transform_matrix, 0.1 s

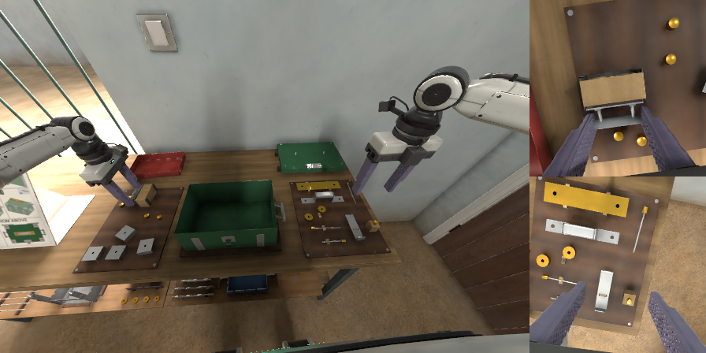R 435 -339 951, 0 0 -100, 0 -100 0, 84. L 582 412 831, -1 -5 -100, -100 3 1, 59. Base. Head -6 46. Camera 150 -8 1322, 69 -7 -72, -10 -99 0
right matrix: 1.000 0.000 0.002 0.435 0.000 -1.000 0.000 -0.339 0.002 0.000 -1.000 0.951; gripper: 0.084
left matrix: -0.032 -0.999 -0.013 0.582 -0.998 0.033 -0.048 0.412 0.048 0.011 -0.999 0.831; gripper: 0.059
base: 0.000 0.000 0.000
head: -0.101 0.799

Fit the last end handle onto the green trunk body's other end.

right matrix: 1.000 0.009 0.002 0.437 0.009 -1.000 0.000 -0.338 0.002 0.000 -1.000 0.950
left matrix: -0.032 -0.999 -0.003 0.586 -0.998 0.032 -0.050 0.411 0.050 0.001 -0.999 0.833; gripper: 0.049
